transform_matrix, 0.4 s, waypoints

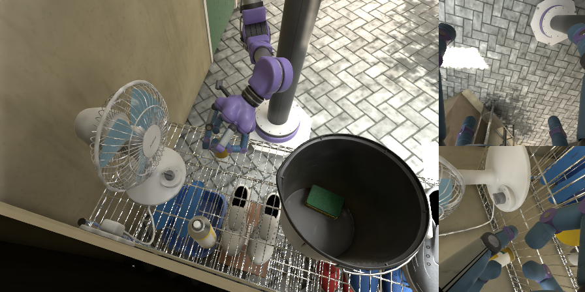R 685 -404 117, 37 -69 -62, 35 72 -60, 15, tips 0 0 179, 35 0 132, 0 34 132, -34 0 132. L 329 364 441, 0 0 -100, 0 -100 0, 195, tips 0 110 179, 110 0 179, 0 -110 179, -110 0 179. Camera 1050 -326 759, -49 -6 -87, 2 100 -8
right matrix: -0.864 0.345 0.367 0.685 -0.006 0.722 -0.692 -0.404 -0.504 -0.600 -0.621 0.117; gripper: 0.015; thumb: 0.000 0.000 0.179; index: 0.035 0.000 0.132; middle: 0.000 0.034 0.132; ring: -0.034 0.000 0.132
left matrix: 1.000 0.000 -0.001 0.329 0.000 -1.000 0.000 0.364 -0.001 0.000 -1.000 0.441; gripper: 0.195; thumb: 0.000 0.110 0.179; index: 0.110 0.000 0.179; middle: 0.000 -0.110 0.179; ring: -0.110 0.000 0.179

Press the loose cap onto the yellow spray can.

right matrix: -0.872 0.303 0.384 0.679 -0.030 0.751 -0.659 -0.385 -0.488 -0.586 -0.647 0.124; thumb: 0.000 -0.001 0.179; ring: -0.033 0.000 0.133
left matrix: 1.000 0.000 0.000 0.329 0.000 -1.000 0.000 0.363 0.000 0.000 -1.000 0.441
